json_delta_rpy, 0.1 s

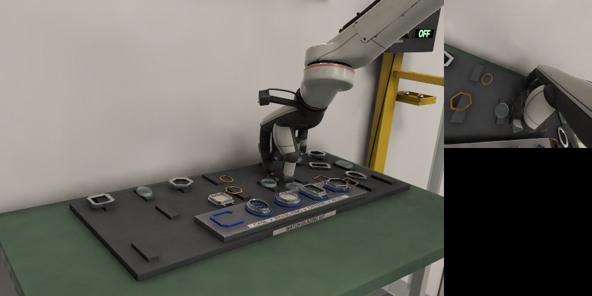R 626 372 12, 0 1 -100, 100 1 0, 12, tips 25 43 154, 25 90 156, 9 61 92, -14 57 82, -30 58 74. Base. Camera -233 758 370, 91 -28 -30, -28 -96 5

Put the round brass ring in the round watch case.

{"arm": {"position": {"x": -10.7, "y": 2.4, "z": 8.5}, "grip": 0.00, "middle": {"middle_x": 0.0, "middle_y": 1.1, "middle_z": -0.8}, "ring": {"ring_x": 0.5, "ring_y": 1.1, "ring_z": -0.6}}}
